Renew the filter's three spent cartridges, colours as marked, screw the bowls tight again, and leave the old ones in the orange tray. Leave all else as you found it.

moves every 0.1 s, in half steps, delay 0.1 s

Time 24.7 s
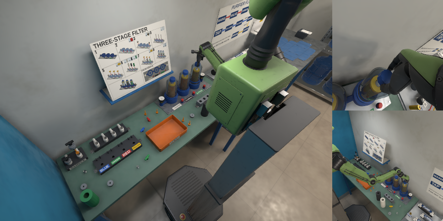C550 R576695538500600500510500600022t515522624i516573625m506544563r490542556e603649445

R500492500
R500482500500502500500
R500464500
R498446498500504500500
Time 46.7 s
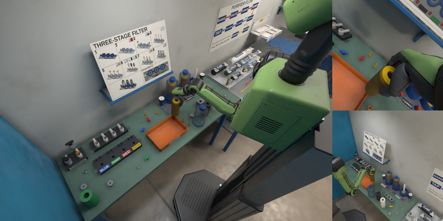C550 R527701434500600500421500562049t515514624i524578625m506578625r490542556e612673392

R500500502 B491499533
B495499520
hold
R500500502
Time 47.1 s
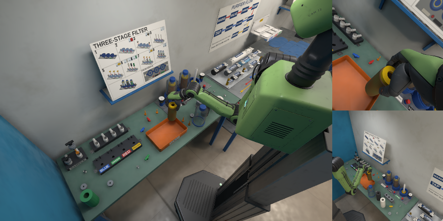C550 R523701427500600500417500556049t515514624i524578625m506578625r490542556e610673391

hold
hold
hold
R510520501500502500500 B500500500
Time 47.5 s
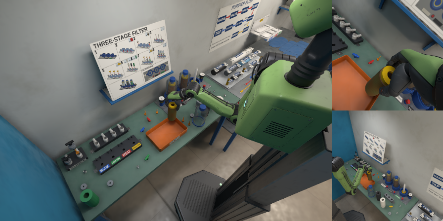C550 R523701428500600500418500557049t515514624i524578625m506578625r490542556e611673391

R516544503
R514568503500500500500
R506580502500496500500
R502574498
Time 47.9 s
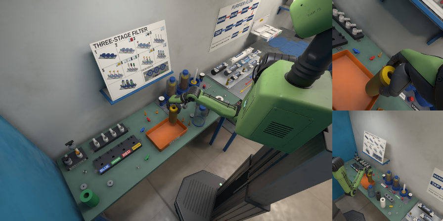C550 R526714428500600500417500556049t515514624i524578625m506578625r490542556e615673390

R500558498
R500538500500498502500
R500524500
R500510500
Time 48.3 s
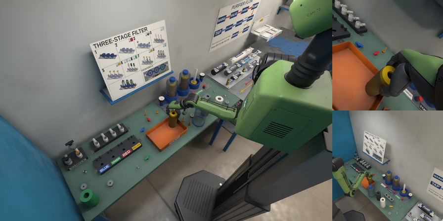C550 R526723428500600500417500555049t515514624i524578625m506578625r490542556e615673389

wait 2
R500500500t501515498i499492499m500492499
Rt499500500i500499500m500499500
Rt500499500i500502500m500501500
Rt500498500i500503500m500503500
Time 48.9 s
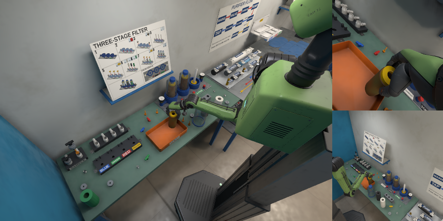C550 R526724428499600500417500555052t515512624i524578626m506579626r490542556e615673389

Rt500497500i500504500m500504500
Rt500493500i500507500m500508500r500499502
Rt500494500m500506500r500499505
Rt500497500r500499505
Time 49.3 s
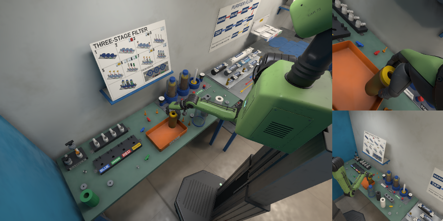C550 R526724428500600500417500555065t515506624i524586626m506587626r490541558e615673389

Rr500499506
Rt500501500r500499505
R500492500r500499504
R500480498
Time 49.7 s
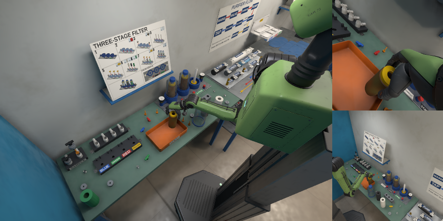C550 R526723428500600500417500555066t515506624i524587625m506587626r490540565e615673389

R502472498r500500501
R502472498
R502478500500502500500
hold
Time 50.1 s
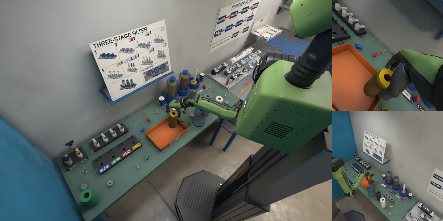C550 R526718428499600500417499556066t515506624i524587625m506587626r490540566e616673389

hold
hold
Rt500509500i500492500m500492500
Rt500512500i500488500m500488500
Rt500511500i500489500m500488500
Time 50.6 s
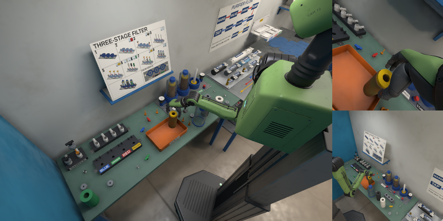C550 R526718428499600500417500556057t515511624i524582626m506583626r490540566e616673389

Rt500504500i500499500m500498500
Rt501509499i499497500m500497499r500500498
Rt501516497i499494499m500494498r500500497
Rt501516497i499492498m500492497r500500497
